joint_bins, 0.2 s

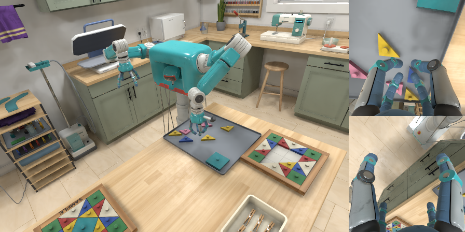R joints 95 28 -52 89 97 -112 -8, 418 -40 276, 0 0 -100, 0 100 0, 126, tips 0 -73 123, 72 0 123, 0 72 123, -72 0 123. L joints -47 135 24 113 -67 49 79, 360 443 83, 1 4 -100, 64 77 4, 25, tips 0 20 123, 19 0 123, 0 -19 123, -19 0 123. Torso joints 492. Base. Camera 1013 979 766, -56 -61 -56, -69 72 -10

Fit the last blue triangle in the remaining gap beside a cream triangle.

129 128 128 127 128 128 128 255 128 128 128 128 128 128 128 128 128 128 128 128 117 153 142 124 141 119 140 51 128 128 128 128 128 128 128 128 128 128 128 128 127 128 128 128
